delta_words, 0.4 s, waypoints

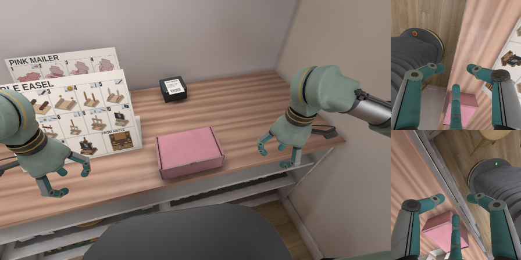R 240 454 304, 0 100 0, -67 0 -74, 50, tips 0 -33 146, 28 17 147, -29 16 147. L -336 454 227, 0 100 0, -84 0 54, 49, tips 0 33 146, 28 -16 146, -28 -16 147. Base. Head -8 49. Camera 1405, 0 75 66, 100 0 0

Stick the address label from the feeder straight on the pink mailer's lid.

R right 0 tipaway 0 open 1t500500500i499499500m500500500 L right 0 ccw 1 close 1t500500500i500500500m501500500 B518516470
